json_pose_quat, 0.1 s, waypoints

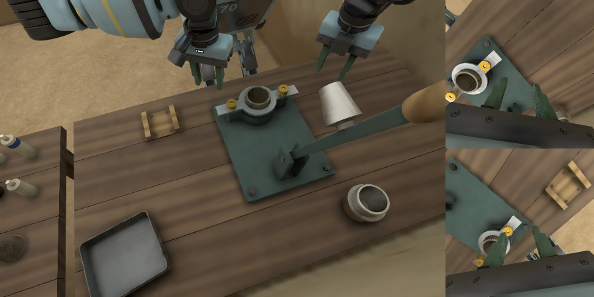R 439 -191 180, 1 1 -100, -58 -81 -2, 46. L 506 104 183, 0 0 -100, 78 62 0, 46. Base. Camera 854 -270 602, -47 11 -88, 30 95 -4
{"right": {"position": [0.439, -0.191, 0.180], "rotation": [0.006, -0.952, 0.305, -0.005], "gripper": 0.046}, "left": {"position": [0.506, 0.104, 0.183], "rotation": [0.000, -0.436, -0.900, 0.000], "gripper": 0.046}, "base": [0.000, 0.000, 0.000]}

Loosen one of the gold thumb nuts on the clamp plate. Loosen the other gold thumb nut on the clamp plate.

{"right": {"position": [0.441, -0.183, 0.174], "rotation": [0.006, -0.944, 0.330, -0.005]}, "left": {"position": [0.496, 0.097, 0.176], "rotation": [0.004, -0.607, -0.795, 0.001]}}
